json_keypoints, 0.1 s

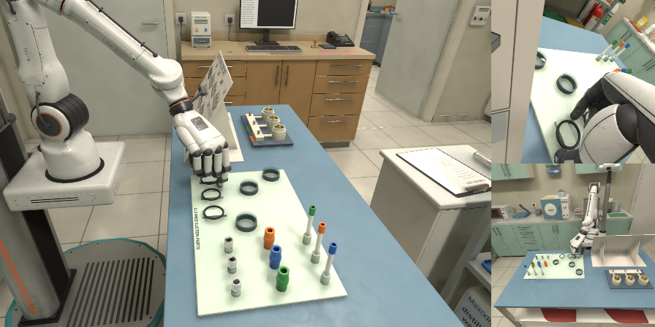R 476 -166 30, 0 -1 -100, 65 -76 0, 38, tips 22 26 177, 21 107 179, 9 62 106, -14 57 94, -30 56 85. Base. Camera 440 -939 541, 15 84 -52, 99 -16 4
{"arm": {"points": [476.1, -165.5, 149.7, 457.2, -144.1, 29.6, 494.6, -188.1, 29.8], "thumb": [21.6, 25.7, 176.7], "index": [21.3, 107.3, 178.6], "middle": [8.6, 62.1, 105.5], "ring": [-14.4, 57.2, 93.9], "little": [-30.5, 55.7, 85.1]}, "base": [0.0, 0.0, 0.000]}

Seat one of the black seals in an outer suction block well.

{"arm": {"points": [475.9, -166.1, 148.3, 457.1, -145.2, 28.3, 493.7, -188.2, 28.4], "thumb": [21.5, 27.7, 176.8], "index": [20.9, 104.7, 178.1], "middle": [8.5, 62.2, 105.7], "ring": [-14.3, 57.6, 93.9], "little": [-30.0, 55.6, 85.3]}, "base": [0.0, -0.1, 0.000]}
